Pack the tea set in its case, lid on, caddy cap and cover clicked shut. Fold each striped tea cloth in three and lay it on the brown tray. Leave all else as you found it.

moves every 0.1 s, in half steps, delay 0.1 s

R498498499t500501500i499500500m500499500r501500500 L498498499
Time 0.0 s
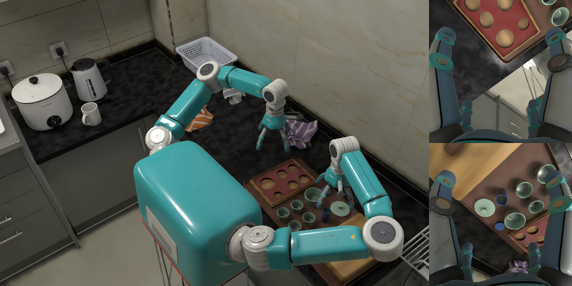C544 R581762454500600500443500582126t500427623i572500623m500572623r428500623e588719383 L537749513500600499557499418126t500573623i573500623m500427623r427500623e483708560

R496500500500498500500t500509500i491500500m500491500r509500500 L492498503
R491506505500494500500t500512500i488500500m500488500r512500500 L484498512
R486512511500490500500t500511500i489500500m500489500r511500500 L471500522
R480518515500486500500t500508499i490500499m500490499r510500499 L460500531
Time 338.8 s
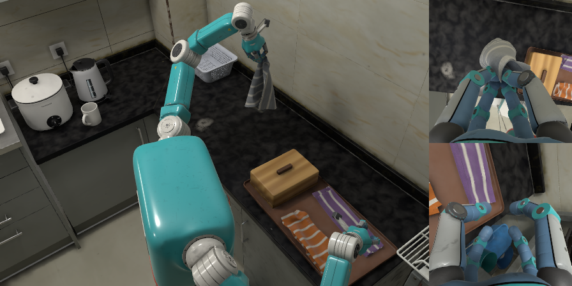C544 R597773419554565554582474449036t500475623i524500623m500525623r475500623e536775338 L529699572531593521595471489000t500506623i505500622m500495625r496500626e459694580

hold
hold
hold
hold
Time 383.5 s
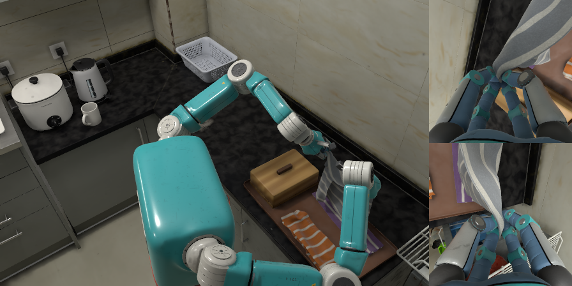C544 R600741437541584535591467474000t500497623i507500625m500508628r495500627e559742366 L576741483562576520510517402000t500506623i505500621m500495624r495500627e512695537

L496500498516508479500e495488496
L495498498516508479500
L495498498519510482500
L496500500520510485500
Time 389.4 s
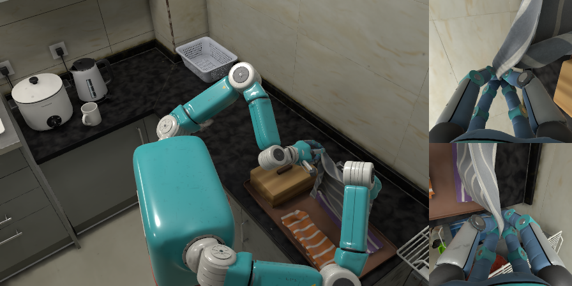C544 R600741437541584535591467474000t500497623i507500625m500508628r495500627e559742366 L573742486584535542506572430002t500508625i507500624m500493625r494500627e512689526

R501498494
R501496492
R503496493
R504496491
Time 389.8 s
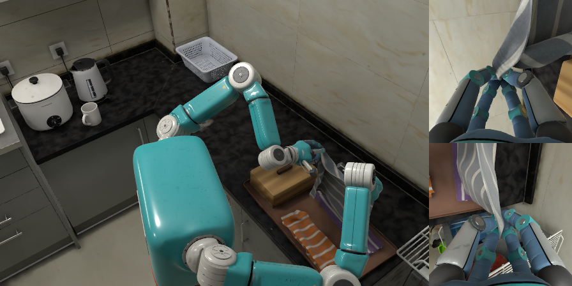C544 R601741436541584535591467474000t500497623i507500625m500508628r495500627e559742365 L573742486584535542506572430002t500508625i507500624m500493625r494500627e512689526

R504496491
R501496492
R501498494
Rt500534468
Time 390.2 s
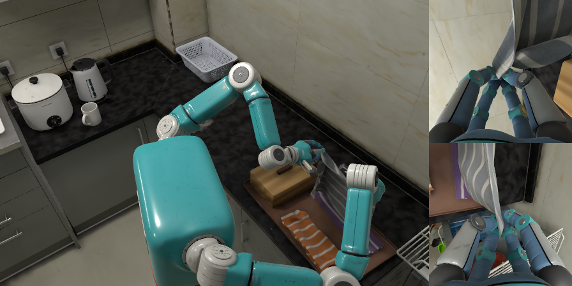C544 R602741434541584535591467474000t500497623i507500625m500508628r495500627e559742364 L573742486584535542506572430002t500508625i507500624m500493625r494500627e512689526

hold
hold
hold
R498496499
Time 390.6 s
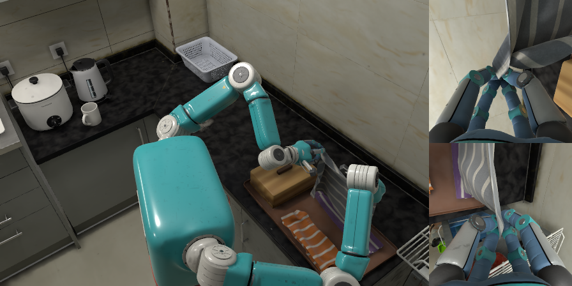C544 R602741434541584535591467474000t500497623i507500625m500508628r495500627e558742364 L573742486584535542506572430002t500508625i507500624m500493625r494500627e512689526

hold
hold
hold
hold
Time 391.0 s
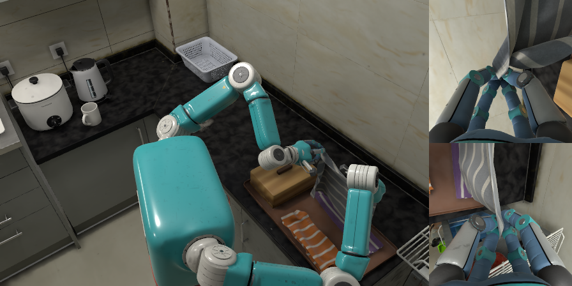C544 R602741434541584535591467474000t500497623i507500625m500508628r495500627e558742364 L573742486584535542506572430002t500508625i507500624m500493625r494500627e512689526

hold
hold
hold
hold
hold
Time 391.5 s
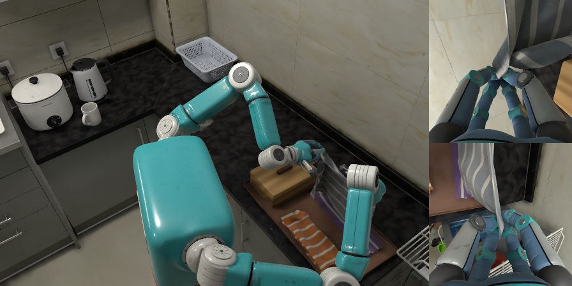C544 R602741434541584535591467474000t500497623i507500625m500508628r495500627e558742364 L573742486584535542506572430002t500508625i507500624m500493625r494500627e512689526

hold
hold
hold
hold
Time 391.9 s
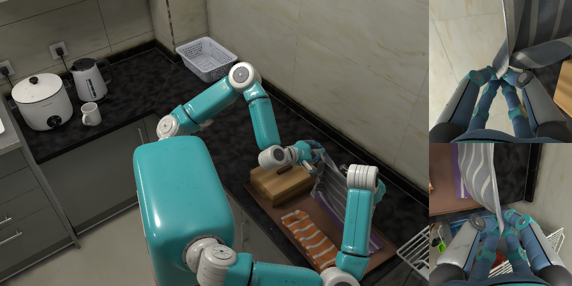C544 R602741434541584535591467474000t500497623i507500625m500508628r495500627e558742364 L573742486584535542506572430002t500508625i507500624m500493625r494500627e512689526

hold
hold
hold
hold
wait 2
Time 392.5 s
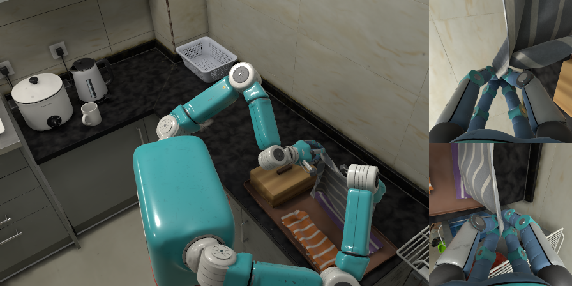C544 R602741434541584535591467474000t500497623i507500625m500508628r495500627e558742364 L573742486584535542506572430002t500508625i507500624m500493625r494500627e512689526

hold
hold
hold
hold
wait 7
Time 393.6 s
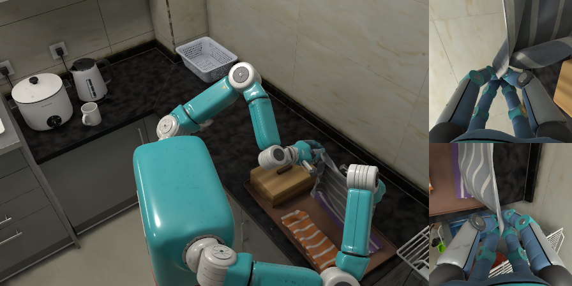C544 R602741434541584535591467474000t500497623i507500625m500508628r495500627e558742364 L573742486584535542506572430002t500508625i507500624m500493625r494500627e512689526

hold
hold
hold
hold
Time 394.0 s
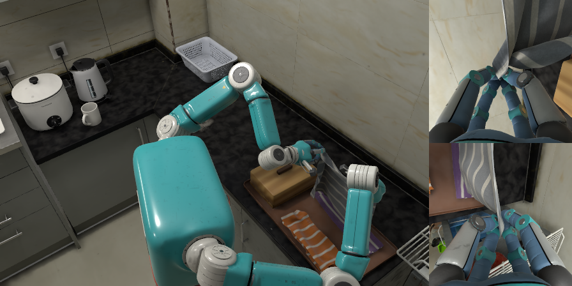C544 R602741434541584535591467474000t500497623i507500625m500508628r495500627e558742364 L573742486584535542506572430002t500508625i507500624m500493625r494500627e512689526

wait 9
R499496497
R500498496
R502498495
R503496493
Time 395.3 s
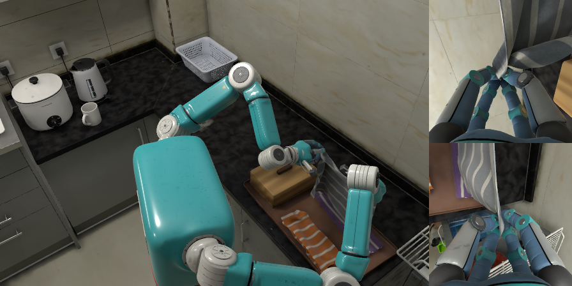C544 R602741433541584535591467474000t500497623i507500625m500508628r495500627e558742363 L573742486584535542506572430002t500508625i507500624m500493625r494500627e512689526

R501496492
R501498492
R501498494
R500496496
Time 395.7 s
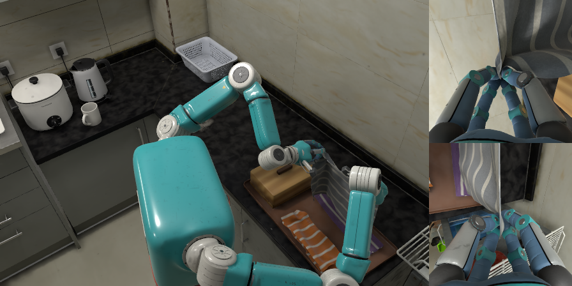C544 R603741432541584535591466474000t500497623i507500625m500508628r495500627e558742362 L573742486584535542506572430002t500508625i507500624m500493625r494500627e512689526

R499496497
hold
hold
hold
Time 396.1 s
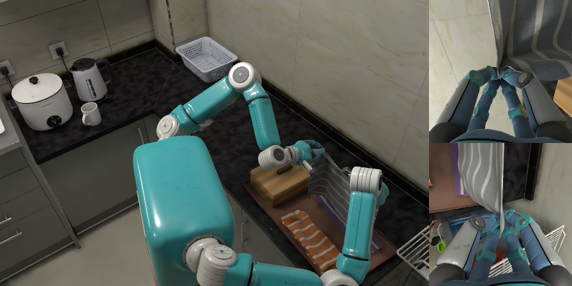C544 R604741431541584535591467474000t500497623i507500625m500508628r495500627e558742362 L573742486584535542506572430002t500508625i507500624m500493625r494500627e512689526

hold
hold
hold
hold
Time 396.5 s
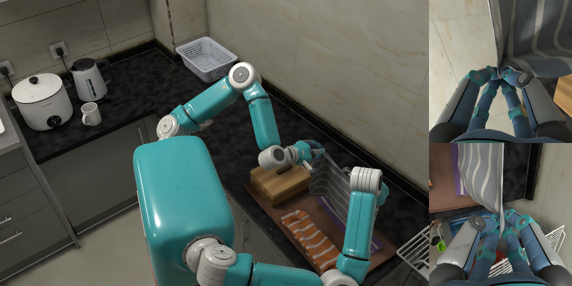C544 R604741431541584535591467474000t500497623i507500625m500508628r495500627e558742362 L573742486584535542506572430002t500508625i507500624m500493625r494500627e512689526

hold
hold
hold
hold
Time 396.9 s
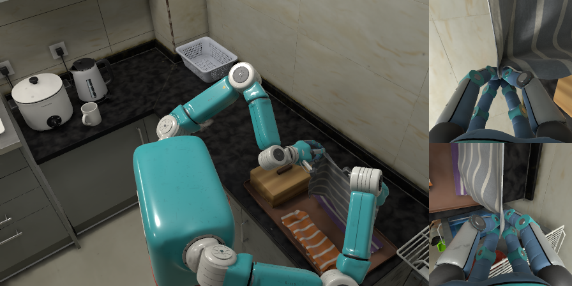C544 R604741431541584535591467474000t500497623i507500625m500508628r495500627e558742362 L573742486584535542506572430002t500508625i507500624m500493625r494500627e512689526

hold
hold
hold
hold
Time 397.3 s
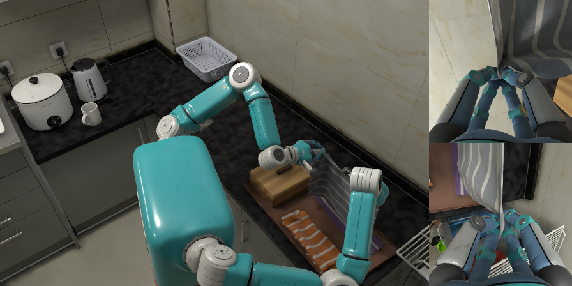C544 R604741431541584535591467474000t500497623i507500625m500508628r495500627e558742362 L573742486584535542506572430002t500508625i507500624m500493625r494500627e512689526

hold
hold
L497496503
L494496504t500494497i495500498m500507497
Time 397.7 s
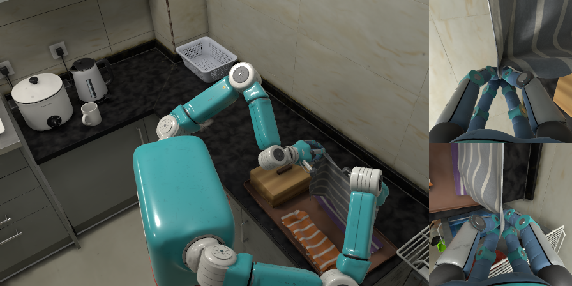C544 R604741431541584535591467474000t500497623i507500625m500508628r495500627e558742362 L573742486584535542506572430002t500508625i507500624m500493625r494500627e512689526

L493496506r508500497
L495498507
L495498507
L496498505m500506497
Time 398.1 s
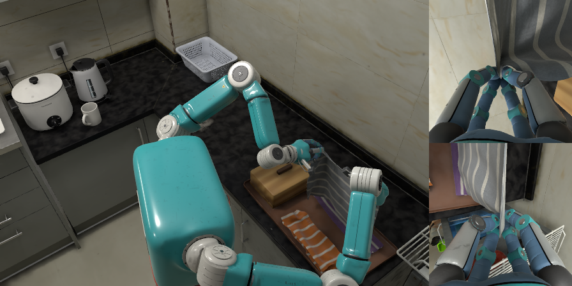C544 R604741431541584535591467474000t500497623i507500625m500508628r495500627e558742362 L572742487584535542505572430003t500509626i508500624m500493625r494500628e511689527

L497496503
Li495500498
hold
hold
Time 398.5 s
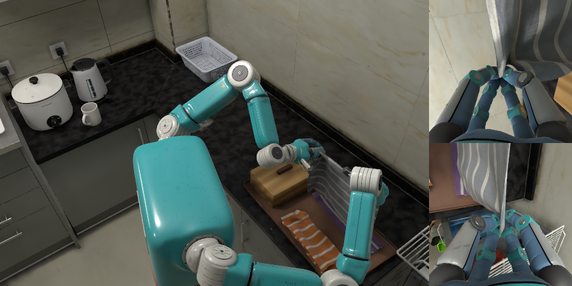C544 R604741431541584535591467474000t500497623i507500625m500508628r495500627e558742362 L572742488584535542506572430003t500509626i508500624m500493625r494500628e511689527

Lr507500497
hold
hold
hold
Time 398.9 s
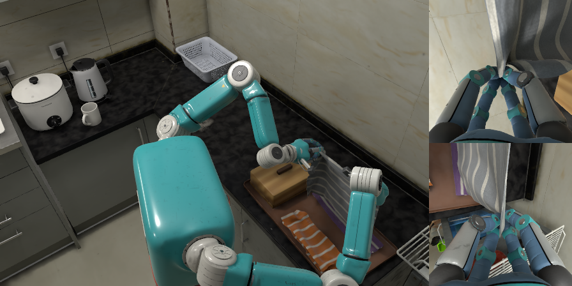C544 R604741431541584535591467474000t500497623i507500625m500508628r495500627e558742362 L572742488584535542506572430003t500509626i508500624m500493625r494500628e511689527

hold
hold
hold
hold
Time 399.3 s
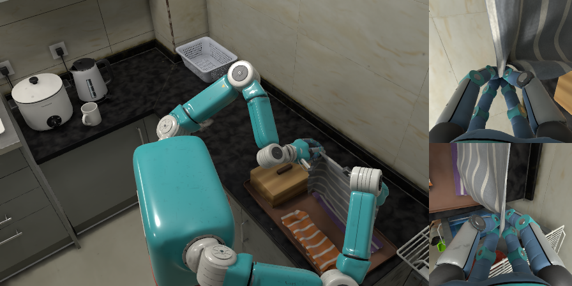C544 R604741431541584535591467474000t500497623i507500625m500508628r495500627e558742362 L572742488584535542506572430003t500509626i508500624m500493625r494500628e511689527

hold
hold
hold
hold
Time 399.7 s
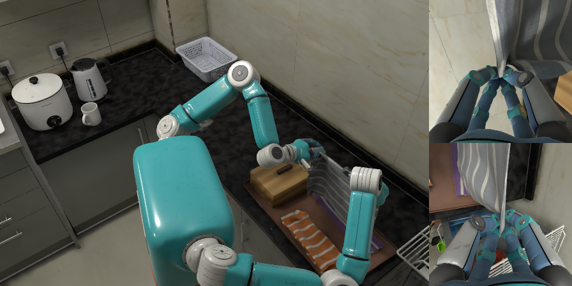C544 R604741431541584535591467474000t500497623i507500625m500508628r495500627e558742362 L572742488584535542506572430003t500509626i508500624m500493625r494500628e511689527

hold
hold
hold
hold
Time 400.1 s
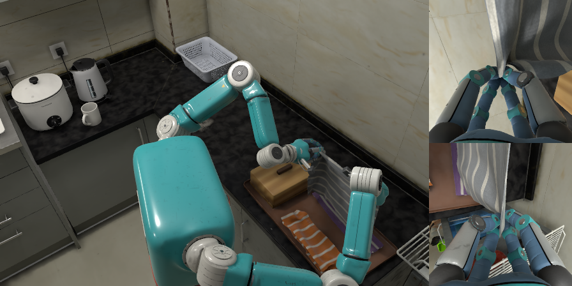C544 R604741431541584535591467474000t500497623i507500625m500508628r495500627e558742362 L572742488584535542506572430003t500509626i508500624m500493625r494500628e511689527

hold
hold
hold
hold
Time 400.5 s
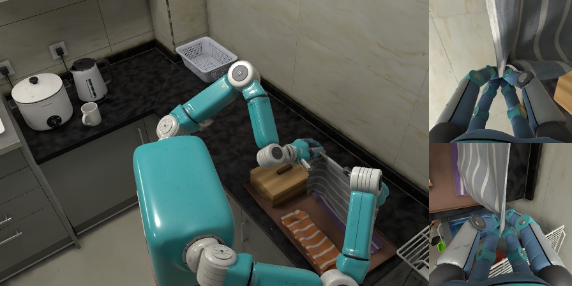C544 R604741431541584535591467474000t500497623i507500625m500508628r495500627e558742362 L572742488584535542506572430003t500509626i508500624m500493625r494500628e511689527

hold
hold
hold
hold
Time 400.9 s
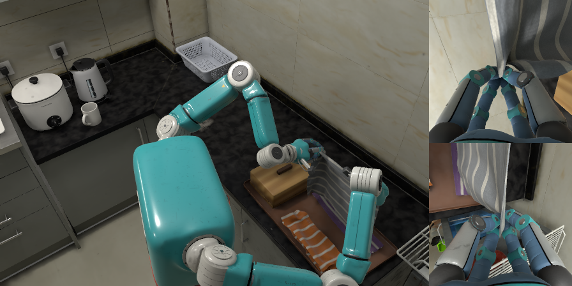C544 R604741431541584535591467474000t500497623i507500625m500508628r495500627e558742362 L572742488584535542506572430003t500509626i508500624m500493625r494500628e511689527

hold
hold
hold
hold
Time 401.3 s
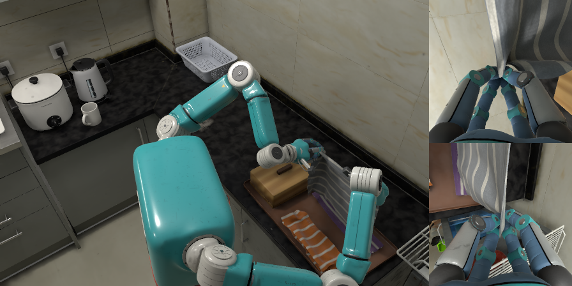C544 R604741431541584535591467474000t500497623i507500625m500508628r495500627e558742362 L572742488584535542506572430003t500509626i508500624m500493625r494500628e511689527

hold
R500490500 L499498497496500498500t500491495i490500495m500511494r513500494
R500484500 L498498495493498495500t500480487i475500483m500526481r530500480
R499476502501500498500 L499500493490498493500t500469475i462500464m500539462r544500459
R499468502503500497500 L500502491486498492500t500464465i457500448m500544446r549500440
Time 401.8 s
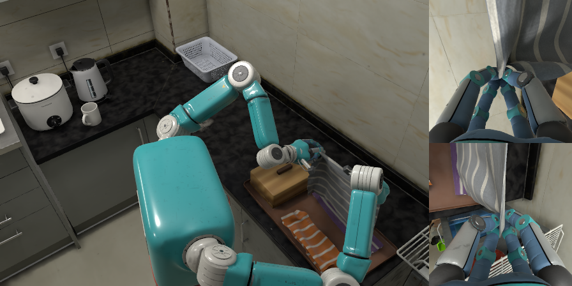C544 R604739431541584535591466474000t500497623i507500625m500508628r495500627e558741362 L572742487584534542508569428000t500507625i506500624m500495624r495500627e512689527

R500460504503502497500 L500502489481498488500i457500449m500543448
R500454504 L502502486478498486500t500465467i458500450
R500452504503500497500 L500502485475498487500
R499454506503500497500e501462498 L500504485475498487500i458500451
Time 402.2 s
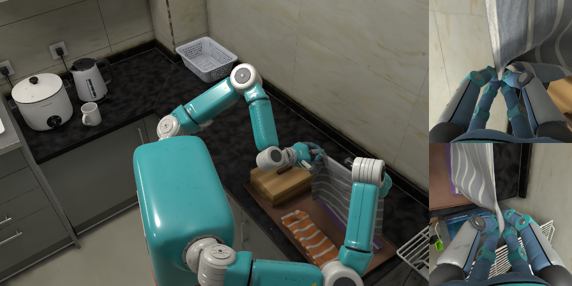C544 R604731432543583537590466473000t500497623i507500625m500508628r495500627e559737364 L573743485586533538514556419000t500506624i505500623m500496624r496500627e513692528

R499456506503502497500e500454496 L501504483476498485500e508514497
R499456506e499462502 L501504483476498485500e509514495
R498458510503500497500 L501506483473498486500
R497460512503500497500 L502506486473498488500
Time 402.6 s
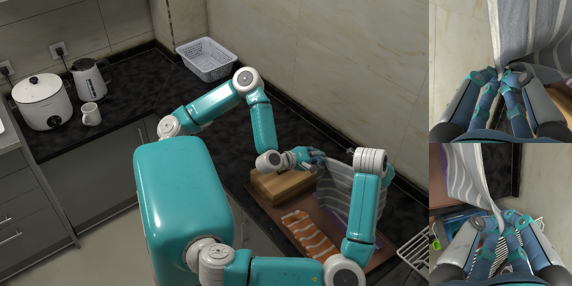C544 R605722434545581538589465471000t500497623i507500625m500508628r495500627e559728365 L573744481589531534521538410000t500506624i505500623m500496624r496500627e515695527

R494462513503502497500 L502506486474498489500
R494464513503502497500 L502506486475498487500
R494466513502500496500 L502506486474498489500
R494468515502500496500 L502506486474498489500e505508493
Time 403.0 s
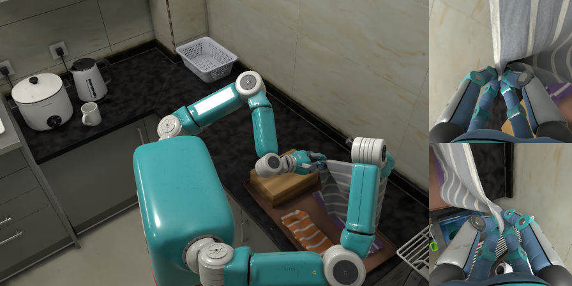C544 R604714437547579540588464469000t500497623i507500625m500508628r495500627e559723368 L574746478591529529525517405000t500506624i505500623m500496624r496500627e517700528

R490470518503502497500 L501508483474498489500e503498488
R488472517503502497500 L501508483473500488500e504506491
R490474518503502497500 L502510486472500490500
R491476520503500497500 L502512486474500491500
